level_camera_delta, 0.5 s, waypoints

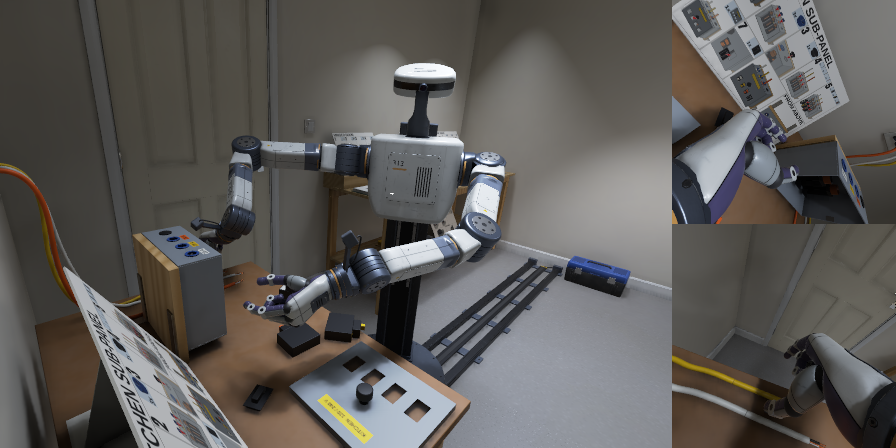R -383 459 934, -28 96 -3, -63 -16 76, 50, tips 15 2 124, 15 91 126, 6 44 75, -10 40 66, -22 39 60. L -135 336 566, -96 4 28, 24 -39 89, 26, tips 15 -19 125, 15 -75 125, 6 -43 74, -10 -40 66, -22 -39 59. Base. Camera 497, 1 32 95, 100 -4 0

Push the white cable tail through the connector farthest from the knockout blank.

R507518491500501500499t500500500i500500500m500500500r500500500l500500500 L500500500500500500501t500500500i500500500m500500500r500500500l500500500
